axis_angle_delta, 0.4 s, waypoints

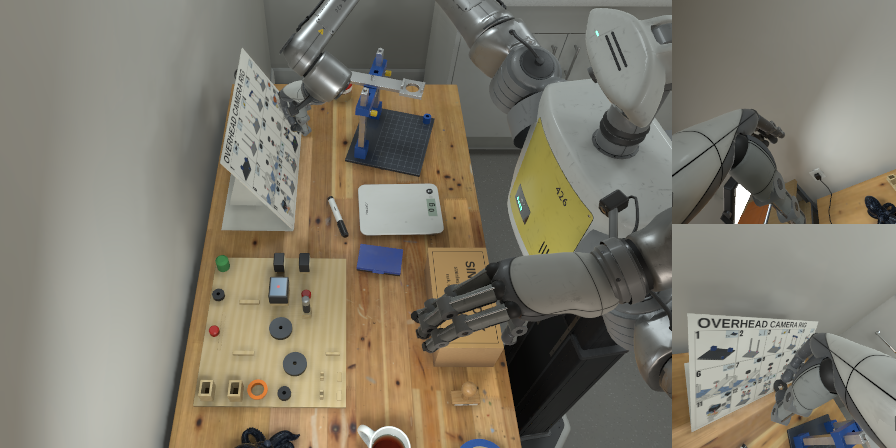R 512 -433 289, 0 0 -100, 47 -88 0, 5, tips 17 36 122, 18 67 124, 7 48 68, -11 47 60. L 384 288 659, 49 3 -87, -87 -1 -49, 104, tips 9 10 133, 25 -112 135, 6 -113 135, -11 -113 131. Base. Camera 571 541 1229, -9 -58 -81, -99 16 0

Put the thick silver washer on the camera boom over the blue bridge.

right position: -10.6 -10.5 0.7; rotation: -0.01 0.05 -1.00 22.7; gripper: 0.0; thumb: 0.0 1.1 -0.4; index: 0.2 -1.1 -0.5; middle: 0.0 0.0 0.0; ring: 0.0 0.0 0.0
left position: 0.0 0.0 0.0
